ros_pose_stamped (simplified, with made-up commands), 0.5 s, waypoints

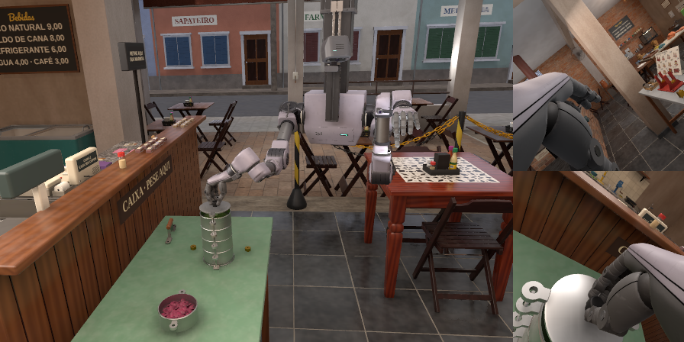R 677 -366 1036, 4 -16 -99, 5 -99 16, 13, tips 15 31 124, 21 59 127, 5 61 125, -11 52 122, -29 54 110. L 566 291 1298, 57 5 -82, -82 -2 -57, 96, tips 15 12 123, 26 -105 124, 5 -106 125, -16 -106 122, -40 -102 103. Base. Camera 1883 248 1601, -89 -32 -31, -33 94 -3
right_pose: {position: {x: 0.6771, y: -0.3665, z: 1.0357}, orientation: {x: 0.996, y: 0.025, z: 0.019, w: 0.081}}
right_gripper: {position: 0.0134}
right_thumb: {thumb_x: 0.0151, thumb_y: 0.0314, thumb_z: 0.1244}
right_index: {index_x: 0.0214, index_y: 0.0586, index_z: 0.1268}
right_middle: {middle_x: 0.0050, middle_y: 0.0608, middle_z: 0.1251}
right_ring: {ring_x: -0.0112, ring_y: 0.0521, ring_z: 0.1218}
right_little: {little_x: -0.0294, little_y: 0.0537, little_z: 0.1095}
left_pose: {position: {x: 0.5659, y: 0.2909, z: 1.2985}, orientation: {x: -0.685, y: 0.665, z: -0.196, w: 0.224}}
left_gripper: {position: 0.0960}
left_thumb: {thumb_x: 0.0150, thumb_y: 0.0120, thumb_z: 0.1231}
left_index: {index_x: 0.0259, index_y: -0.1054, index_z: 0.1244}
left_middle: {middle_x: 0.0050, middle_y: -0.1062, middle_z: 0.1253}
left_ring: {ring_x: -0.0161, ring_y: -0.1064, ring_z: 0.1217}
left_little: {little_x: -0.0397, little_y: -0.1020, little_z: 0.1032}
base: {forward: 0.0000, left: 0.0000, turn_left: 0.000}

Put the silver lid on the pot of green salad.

right_pose: {position: {x: 0.6770, y: -0.3665, z: 1.0308}, orientation: {x: 0.996, y: 0.029, z: 0.020, w: 0.081}}
right_gripper: {position: 0.0000}
right_thumb: {thumb_x: 0.0207, thumb_y: 0.0655, thumb_z: 0.1094}
right_index: {index_x: 0.0194, index_y: 0.0327, index_z: 0.1148}
right_middle: {middle_x: 0.0050, middle_y: 0.0496, middle_z: 0.1202}
right_ring: {ring_x: -0.0109, ring_y: 0.0521, ring_z: 0.1218}
right_little: {little_x: -0.0291, little_y: 0.0537, little_z: 0.1095}
left_pose: {position: {x: 0.5659, y: 0.2909, z: 1.2986}, orientation: {x: -0.685, y: 0.665, z: -0.195, w: 0.224}}
base: {forward: 0.0001, left: 0.0000, turn_left: 0.000}
